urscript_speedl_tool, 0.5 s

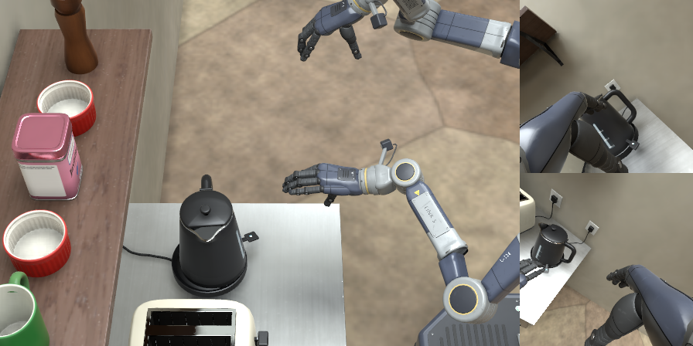R 128 1309 1398, 0 100 0, -100 0 2, 96, tips 15 -12 123, 21 106 124, 4 106 125, -13 107 122, -28 104 102. L 79 1571 1222, -60 80 7, 79 60 -8, 96, tips 15 12 123, 21 -101 126, 4 -106 126, -12 -107 121, -28 -104 102. Camera 1760, -2 78 63, 100 2 0

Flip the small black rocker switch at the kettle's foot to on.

halt
